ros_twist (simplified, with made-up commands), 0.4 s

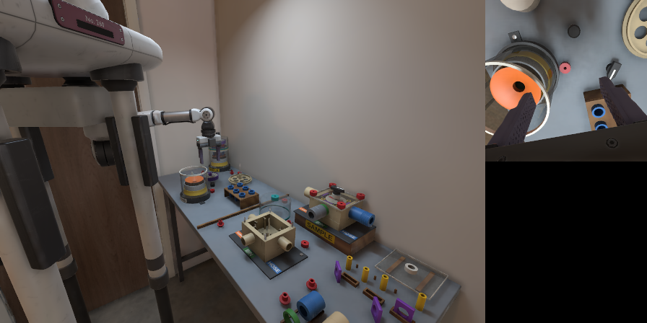R 647 -180 170, -1 0 -100, 64 -77 -1, 78. Base. Camera -359 -486 491, 94 13 -31, 13 -99 -2

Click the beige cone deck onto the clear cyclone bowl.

twist: {linear: {x: 0.180, y: -0.160, z: -0.042}, angular: {x: 0.01, y: -0.01, z: 0.02}}
gripper: {position: 0.030}
cmd_vel: {linear: {x: 0.000, y: 0.000}, angular: {z: 0.000}}
